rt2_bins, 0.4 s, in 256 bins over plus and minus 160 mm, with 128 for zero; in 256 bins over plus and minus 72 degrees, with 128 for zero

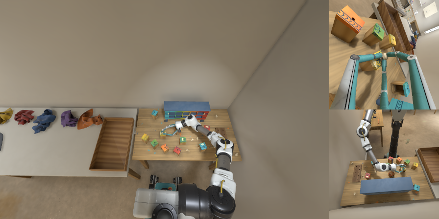R 524 54 914, -23 84 -49, 78 46 42, 13, tips 0 -12 199, 13 7 199, -10 6 199. Base. Camera 46 -2 2040, 54 4 -84, 8 -100 0

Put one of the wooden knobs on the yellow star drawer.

0 129 125 125 137 131 128 255 128 128 128 128 128 128 128 128 128 128 128 128
